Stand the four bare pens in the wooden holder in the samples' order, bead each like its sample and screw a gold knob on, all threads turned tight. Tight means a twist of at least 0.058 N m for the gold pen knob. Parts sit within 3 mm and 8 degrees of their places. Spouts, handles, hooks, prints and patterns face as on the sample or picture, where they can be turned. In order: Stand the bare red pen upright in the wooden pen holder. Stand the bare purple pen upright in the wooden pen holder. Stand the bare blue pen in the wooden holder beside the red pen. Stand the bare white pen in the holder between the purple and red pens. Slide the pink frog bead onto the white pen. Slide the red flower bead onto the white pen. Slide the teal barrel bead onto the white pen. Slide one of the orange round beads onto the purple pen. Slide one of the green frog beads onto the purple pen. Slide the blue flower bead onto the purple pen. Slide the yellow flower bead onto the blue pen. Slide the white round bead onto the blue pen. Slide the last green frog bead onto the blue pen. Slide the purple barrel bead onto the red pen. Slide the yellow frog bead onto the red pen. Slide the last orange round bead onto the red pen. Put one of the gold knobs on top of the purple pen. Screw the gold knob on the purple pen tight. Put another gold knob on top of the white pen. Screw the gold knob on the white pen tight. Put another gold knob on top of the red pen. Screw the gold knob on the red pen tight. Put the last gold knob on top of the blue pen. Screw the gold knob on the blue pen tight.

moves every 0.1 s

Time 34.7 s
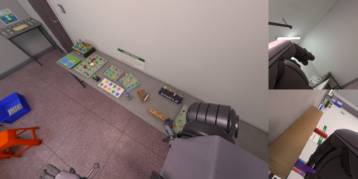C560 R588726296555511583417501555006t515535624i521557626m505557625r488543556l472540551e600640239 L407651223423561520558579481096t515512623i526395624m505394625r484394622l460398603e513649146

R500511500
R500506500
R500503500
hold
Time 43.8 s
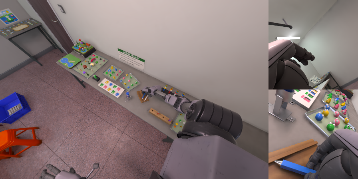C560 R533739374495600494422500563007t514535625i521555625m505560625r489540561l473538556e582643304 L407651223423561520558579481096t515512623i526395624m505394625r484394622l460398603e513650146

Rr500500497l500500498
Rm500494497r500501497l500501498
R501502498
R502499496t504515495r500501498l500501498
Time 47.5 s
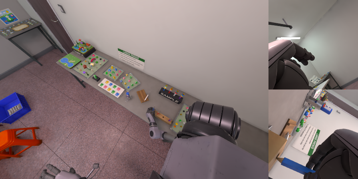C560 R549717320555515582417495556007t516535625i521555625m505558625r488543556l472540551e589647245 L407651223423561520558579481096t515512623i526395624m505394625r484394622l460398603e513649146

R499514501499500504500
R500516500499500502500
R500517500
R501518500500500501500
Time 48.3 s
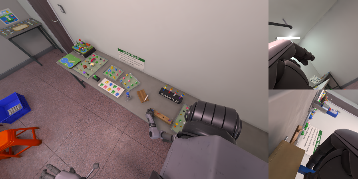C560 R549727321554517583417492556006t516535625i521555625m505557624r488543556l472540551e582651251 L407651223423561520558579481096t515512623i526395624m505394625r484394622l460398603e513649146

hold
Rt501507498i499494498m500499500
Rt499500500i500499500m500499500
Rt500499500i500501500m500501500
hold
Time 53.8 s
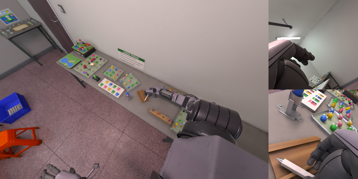C560 R541737368494599492417500555020t515529624i522564625m505564625r489540566l473538560e594638304 L407651223423561520558579481096t515512623i526395624m505394625r484394622l460398603e513650146

R499514498
R500509500
R500505501
R500502500
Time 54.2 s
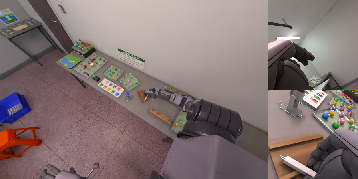C560 R541740368494599492417500555019t515529624i522563625m505564625r489540566l473538560e590640304 L407651223423561520558579481096t515512623i526395624m505394625r484394622l460398603e513649146

R501502499500500499500
Rt500501500i500500501m500498500
Rt500504500i500497500m500495500
Ri500497500
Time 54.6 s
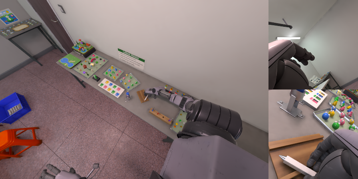C560 R540740368494600492417500555015t515531624i522562625m505560625r489540566l473538560e590640304 L407651223423561520558579481096t515512623i526395624m505394625r484394622l460398603e513649146

Rt500504500i500496500m500495500
Rt500504500m500495500
Ri500495500m500495500
Rt500499500i499495500m500499500
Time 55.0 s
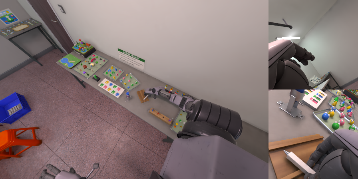C560 R540739369494600492417499555009t515534624i522560626m505556626r489540566l473538560e590640304 L407651223423561520558579481096t515512623i526395624m505394625r484394622l460398603e513650146

Ri499494500
Ri499493499
Rt500501500i499493499m500499499
Rt500507498i500495498m500496498r500500499l500500499
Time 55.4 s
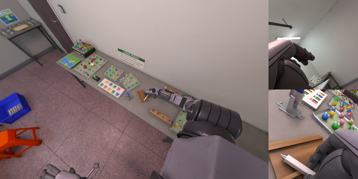C560 R540739369494600492417499555009t515532624i521556627m505556625r489540566l473538560e590640304 L407651223423561520558579481096t515512623i526395624m505394625r484394622l460398603e513650146

Rt501513496i500494497m500494497r500500497l500500497
Rt502516495i499493497m500493497
Ri499492497r500500497l500500497
Rt501513496i499491497r500500497l500500498
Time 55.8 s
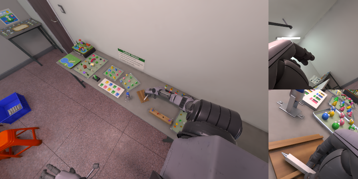C560 R540739369494600492417499555006t515535624i521557626m505555625r489540563l473538556e590640304 L407651223423561520558579481096t515512623i526395624m505394625r484394622l460398603e513650146

Rm500493497r500500497l500500498
Rr500500497l500500498
R503501498
R504495496500500499500r500501497l500501498
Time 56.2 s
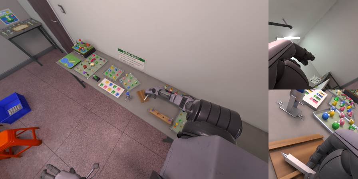C560 R541739368495600492417500555006t515535624i521556626m505555625r489540559l473538554e591640304 L407651223423561520558579481096t515512623i526395624m505394625r484394622l460398603e513650146

R504487495502500498500
R504474492506500495500
R505464487509500493500r500501498l500501498
R507461481512499492500
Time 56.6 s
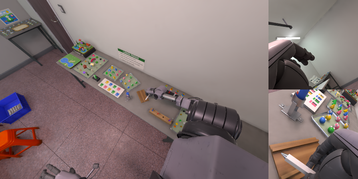C560 R543728364503600501417502555006t515535624i521556626m505555625r488541557l473539552e602636298 L407651223423561520558579481096t515512623i526395624m505394625r484394622l460398603e513649146

R509462478514499491500
R510464474515499490500i499492497r500501499l500501499
R511465471515499489500
R514465468516499488500
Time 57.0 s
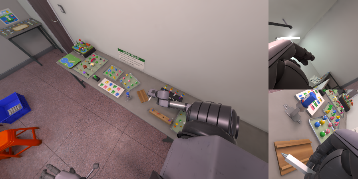C560 R548712354518596522416503554006t515535624i521556626m505555625r488543555l472540551e616629288 L407651223423561520558579481096t515512623i526395624m505394625r484394622l460398603e513649146

R515467468516500489500
R515469467516500489500
R516471466516499488500
R518473463517499488500
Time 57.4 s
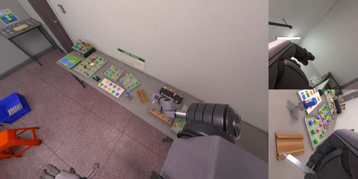C560 R555699341532584544416504554006t515535624i521556626m505555625r488543555l472540551e624624274 L407651223423561520558579481096t515512623i526395624m505394625r484394622l460398603e513649146

R519476462516499488500
R520480460516500488500
R520485460516500488500
R522492458517500488500
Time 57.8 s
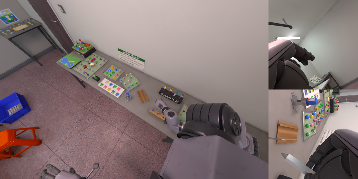C560 R563690325545565561417505555006t515535624i521556626m505555625r488543555l472540551e625621250 L407651223423561520558579481096t515512623i526395624m505394625r484394622l460398603e513650146

R523500458516499487500
R521511461515499488500
R519522464516499488500
R516534469516499488500
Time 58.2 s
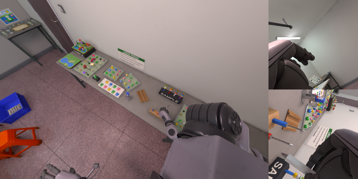C560 R572695310553541574417507555006t515535624i521556626m505555625r488543555l472540551e620618232 L407651223423561520558579481096t515512623i526395624m505394625r484394622l460398603e513650147

R513541475515499488500
R509545482515500489500
R506545488514500489500
R502537493511500492500
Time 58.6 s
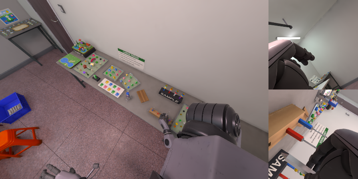C560 R575712303557515581418508556006t515535624i521556626m505555625r488543555l472540551e608631232 L407651223423561520558579481096t515512623i526395624m505394625r484394622l460398603e513649147

R501525497507500494500
R501513499503500497500
hold
hold
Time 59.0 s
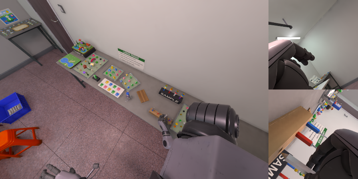C560 R575716303557509582418508556006t515535624i521556626m505555625r488543555l472540551e602637236 L407651223423561520558579481096t515512623i526395624m505394625r484394622l460398603e513649146

hold
R500502500
R499504501
R498507502
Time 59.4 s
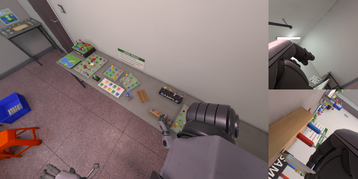C560 R575717303557509582418508557006t515535624i521556626m505555625r488543555l472540551e602637236 L407651223423561520558579481096t515512623i526395624m505394625r484394622l460398603e513649146

R499511502500499500500
R500514501
R500517501t502513495m500493496
R500518500
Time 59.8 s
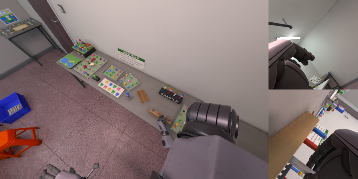C560 R575724303556509582417508556006t515534624i521556626m505555625r488543555l472540551e598641239 L407651223423561520558579481096t515512623i526395624m505394625r484394622l460398603e513649146

R500517500
R500513500
R500508500
hold
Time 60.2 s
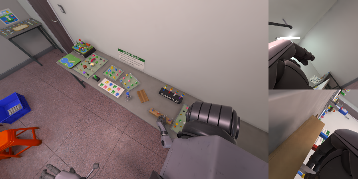C560 R575728304556509582417508556006t515534624i521556626m505554624r488543555l472540551e593644243 L407651223423561520558579481096t515512623i526395624m505394625r484394622l460398603e513649146

R500502499
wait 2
Rt501511497i500495498m500495498
Rt500504499i500498499m500498499
Rt500499500i500501500m500501500
hold
Rt500499500i500501500m500501500
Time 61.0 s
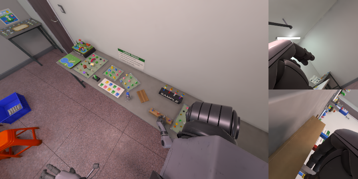C560 R575729303556509582417508556010t515532624i521558626m505556625r488543555l472540551e593645243 L407651223423561520558579481096t515512623i526395624m505394625r484394622l460398603e513649146

Rt500499500
Rt500497500i500503500m500503500
Rt500494500i501508500m500509500r500499503l500499502
Rr500499505l500499504
R500500501501500500500t500498500r500499505l500499505
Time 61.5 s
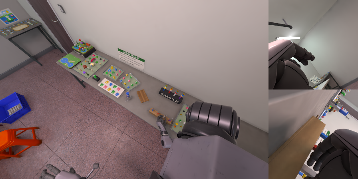C560 R575729303556509582417508556022t515527624i522565626m505564625r488542558l472539553e593645243 L407651223423561520558579481096t515512623i526395624m505394625r484394622l460398603e513649146

Rr500499506l500499505
Rr500499505l500499504
Rr500499504l500499503
Rl500499502
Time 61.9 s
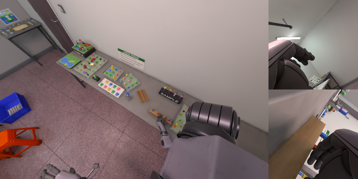C560 R575729303556509582417508556024t515527624i522566626m505566625r489540565l473538559e593645243 L407651223423561520558579481096t515512623i526395624m505394625r484394622l460398603e513649146

Rr500500501
R500499499r500500501
R499493497
R497486494
R494474491
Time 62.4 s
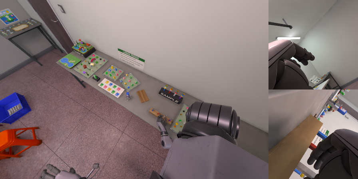C560 R574726302556509582417508556024t515528624i522566626m505566625r489540566l473537559e595643240 L407651223423561520558579481096t515512623i526395624m505394625r484394622l460398603e513649146

R493463490
R495454493
R499451498
R503452504
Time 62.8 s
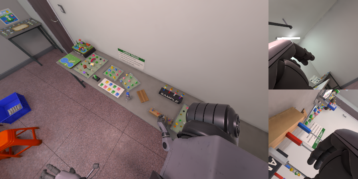C560 R572708300557509582418508556024t515528624i522566626m505566625r489540566l473537559e605632230 L407651223423561520558579481096t515512623i526395624m505394625r484394622l460398603e513649146

R506457509
R506468510
R505480508
R503490505
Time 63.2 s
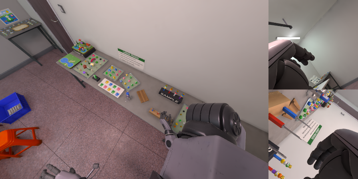C560 R574694303556509582417508556024t515528624i522566626m505566625r489540566l473537559e612624228 L407651223423561520558579481096t515512623i526395624m505394625r484394622l460398603e513649146

hold
R500500500
hold
hold
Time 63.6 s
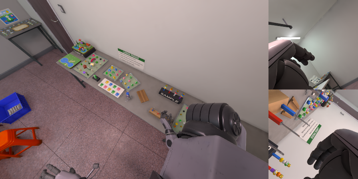C560 R575693303556509582417508556024t515528624i522566626m505566625r489540566l473537559e613623228 L407651223423561520558579481096t515512623i526395624m505394625r484394622l460398603e513649146

hold
B498500500
B490499500
B479497500
B468495500
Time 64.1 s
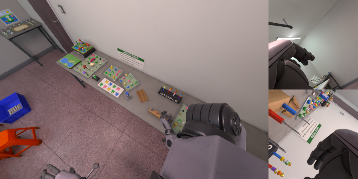C560 R571692299557509582418507556024t515528624i522566626m505566625r489540566l473537559e610622223 L403649219423561520558579481096t515512623i526395624m505394625r484394622l460398603e510648142

B458493501
B449492501
B442491501
B437491501
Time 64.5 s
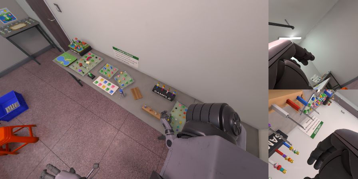C560 R577693299555509583417508555024t515528624i522566626m505566625r489540566l473537559e616623224 L410650216423561519558579482096t515512623i526395624m505394625r484394622l460398603e517649141

L500500500 B433490501
B430490501
B432490501
B433490501
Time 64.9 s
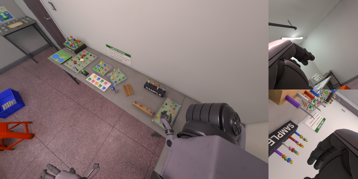C560 R576693298555509583417508555024t515528624i522566626m505566625r489540566l473537559e615623223 L409650216423561519558579481096t515512623i526395624m505394625r484394622l460398603e516649141

B436490501
B443491500
B449493500
B458494501
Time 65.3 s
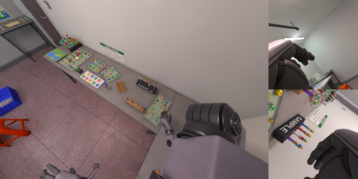C560 R574697300555509583417508555024t515528624i522566626m505566625r489540566l473537559e613627225 L407654217423561519558579481096t515512623i526395624m505394625r484394622l460398603e513653142

B469495501
B479497500
B490499500
hold
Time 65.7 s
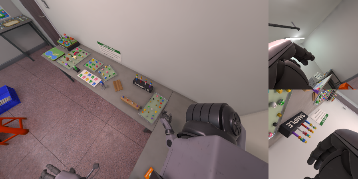C560 R573692297556509583417508555024t515528624i522566626m505566625r489540566l473537559e612622222 L406649216423561520558579481096t515512623i526395624m505394625r484394622l460398603e512648140

hold
hold
hold
hold
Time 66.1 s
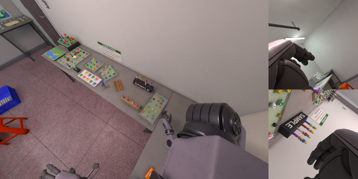C560 R573692297556509582417508555024t515528624i522566626m505566625r489540566l473537559e612622222 L405649216423561520558579481096t515512623i526395624m505394625r484394622l460398603e512648140

hold
R500499503
R499498507499501500500
R499499513496502499500
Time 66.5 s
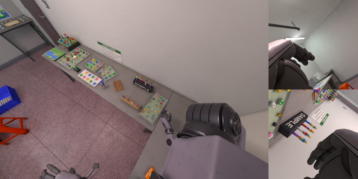C560 R573691299557509582418508556024t515528624i522566626m505566625r489540566l473537559e612622223 L405649216423561520558579481096t515512623i526395624m505394625r484394622l460398603e512648140

R498502519492503498500
R498506523488505497500
R498509524485506496500t500498501i500502500m500502501
R498511523483506497500
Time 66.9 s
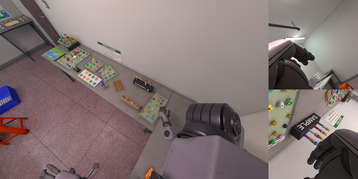C560 R572695309563521575423523559026t515526624i522567626m505567625r489540566l473537559e612624227 L405649216423561520558579481096t515512623i526395624m505394625r484394622l460398603e512648140

R498511522482505498500m500502500
R498511522482504498500
R497512522481503499500
R498512522481503500500
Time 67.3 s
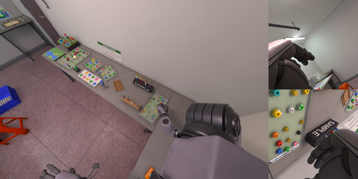C560 R572700318568538563426540555028t515525625i522568626m505568625r489540566l473537559e612628234 L405649216423561520558579481096t515512623i526395624m505394625r484394622l460398603e512648140

R498512522481502501500
R499511522481502502500
R499512522481501503500
R498511522481500504500
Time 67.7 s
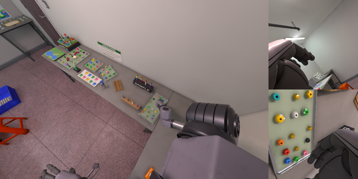C560 R571706326567555549426551544028t515525625i522568626m505568625r489540566l473537559e614631248 L405649216423561520558579481096t515512623i526395624m505394625r484394622l460398603e512648140

R499512521481500505500
R499511523482500507500
R500512523483500507500
R500512523483499509500
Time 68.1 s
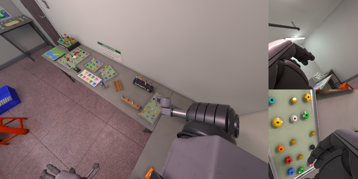C560 R571712335561572534421553530028t515525625i522568626m505568625r489540566l473537559e618627269 L405649216423561520558579481096t515512623i526395624m505394625r484394622l460398603e512648140

R500512523483498510500
R501511524484498511500
R500512524485499512500
R500513525486499514500
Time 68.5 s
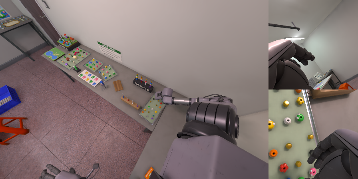C560 R570717345547586518412545516028t515526625i522568626m505568625r489540566l473537559e619618290 L405649216423561520558579481096t515512623i526395624m505394625r484394622l460398603e512648140

R501513525487498515500
R502513527488498516500
R502513527490499516500
R501513526492500516500
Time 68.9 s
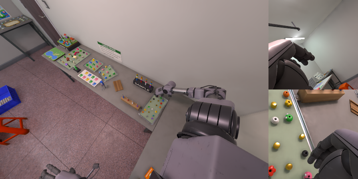C560 R570723356527596505404526508028t515526625i522568626m505568625r489540566l473537559e614615302 L405649216423561520558579481096t515512623i526395624m505394625r484394622l460398603e512648140

R500513523493500516500
R499510518495499513500
R498507511498499509500
R499504504499500505500
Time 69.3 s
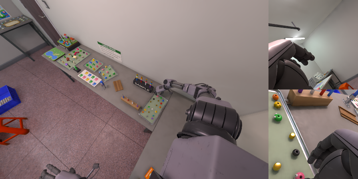C560 R570727362511599500401511507028t515526625i522568626m505568625r489540566l473537559e605619308 L405649216423561520558579481096t515512623i526395624m505394625r484394622l460398603e512648140

hold
hold
hold
R500504500
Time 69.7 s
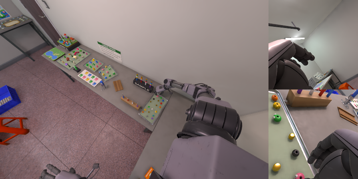C560 R570727362510600499401510507028t515526625i522568626m505568625r489540566l473537559e604620308 L405649216423561520558579481096t515512623i526395624m505394625r484394622l460398603e512648140

R501510500
R501517500
R502522500
R502524500500500499500
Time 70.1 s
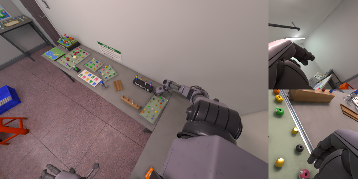C560 R570735363510600499401510507028t515526625i522568626m505568625r489540566l473537559e598626308 L405649216423561520558579481096t515512623i526395624m505394625r484394622l460398603e512648140

R501520500
R501514500
R500509500
hold
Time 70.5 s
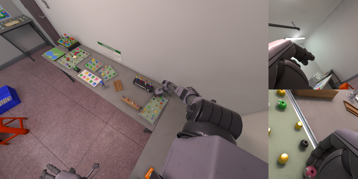C560 R570740363510599499401510507027t515526625i522567625m505568625r489540566l473537559e589630309 L405649216423561520558579481096t515512623i526395624m505394625r484394622l460398603e512648140

hold
Rt500504499i500498500m500499500
Rt500507500i500495500m500495500
hold
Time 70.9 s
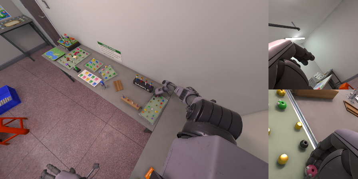C560 R570740363510600499401510507021t515529625i522565626m505565625r489540566l473537559e589631309 L405649216423561520558579481096t515512623i526395624m505394625r484394622l460398603e512648140

Rt500504500i499495500m500495500
Rt500503499i500498500m500499500
Rt501508498i500497499m500498499r500500499l500500499
R503502499t501512496i500495498m500496498r500500497l500500497
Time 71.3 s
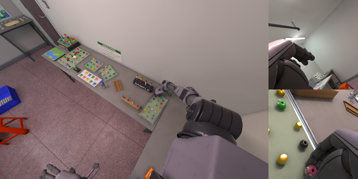C560 R570740363510599499401510507019t515531625i522564626m505565626r489540565l473537559e589631309 L405649216423561520558579481096t515512623i526395624m505394625r484394622l460398603e512648140

Rt501512496m500495497
Rt501510497i500494498m500493497r500500497
Rr500500497l500500498
Rl500500498
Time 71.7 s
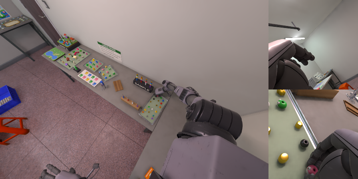C560 R570740363510599499401510507015t515533624i522562625m505564625r489540561l473537556e588631309 L405649216423561520558579481096t515512623i526395624m505394625r484394622l460398603e512648140

Rm500494498r500500497l500500498
Rl500501498
R500500499r500501497l500501498
R498498499
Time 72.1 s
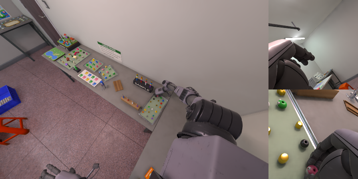C560 R570740362510599499401510507015t515533624i522562625m505564625r488541558l473538553e589631309 L405649216423561520558579481096t515512623i526395624m505394625r484394622l460398603e512648140

R494494497t500508498i500496499m500495498r500501498l500501498
R485488495500504500500t500506499i500497500m500496499r500501498
R477483492500508500500r500501499l500501499
R469479489500512501500r500501499
